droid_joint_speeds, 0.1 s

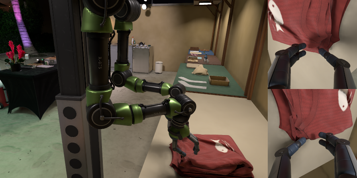R joints -23 -10 104 5 -104 24, 418 -95 915, 48 0 -88, 88 0 48, 34, tips 0 -26 146, 12 25 146, -12 25 147. L joints -22 -11 103 5 -104 23, 407 105 903, 46 0 -89, -89 0 -46, 34, tips 0 26 145, 12 -25 147, -12 -25 147. Torso joints 793. Base. Camera 250 -807 1448, -12 94 -32, 99 12 1

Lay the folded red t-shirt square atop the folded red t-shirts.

[-0.09, -0.12, 0.05, -0.07, 0.23, 0.07, 0.73, 0.000, 0.000, 0.000, 0.000, 0.000, 0.000, 0.000, 0.000, 0.000, -0.10, -0.13, 0.06, -0.07, 0.26, 0.08, 0.73, 0.000, 0.000, 0.000, 0.000, 0.000, 0.000, 0.000, 0.000, 0.000, 0.000, 0.000, 0.000, 0.00]
